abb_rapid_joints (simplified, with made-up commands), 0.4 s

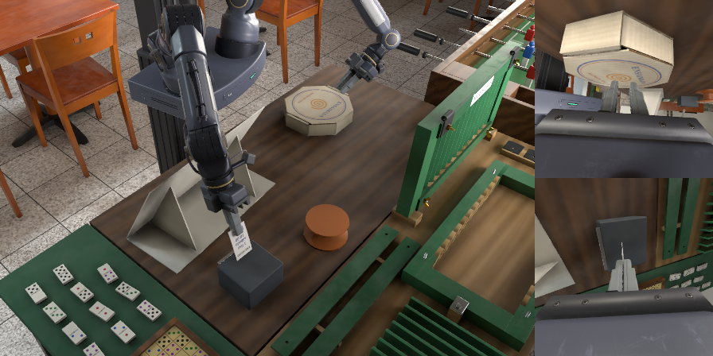R joints 26 45 -26 59 19 49 -130, 551 -600 171, 33 -7 -94, 92 -21 34, 0. L joints 11 59 -11 75 24 80 33, 465 183 96, -40 -65 -64, 86 -52 0, 18. Torso joints 576. Base. Camera 1013 -1228 1046, -38 63 -68, 86 51 0
T_ROB_R: MoveAbsJ [26.4,45.1,-26.5,58.9,18.5,48.9,-129.9], v10, fine, tool0;
T_ROB_R: g_MoveTo 0.3;
T_ROB_L: MoveAbsJ [10.7,58.7,-10.9,75.3,23.8,79.7,33.2], v10, fine, tool0;
T_ROB_L: g_MoveTo 17.8;
Set_torso [575.8];
Set_base [0.0,0.0,0.0];

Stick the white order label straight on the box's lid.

T_ROB_R: MoveAbsJ [21.9,39.5,-27.7,65.0,16.5,48.0,-127.7], v100, fine, tool0;
T_ROB_R: g_MoveTo 0.1;
T_ROB_L: MoveAbsJ [10.7,58.7,-10.9,75.4,23.8,79.7,33.1], v10, fine, tool0;
Set_base [0.0,-0.1,0.0];
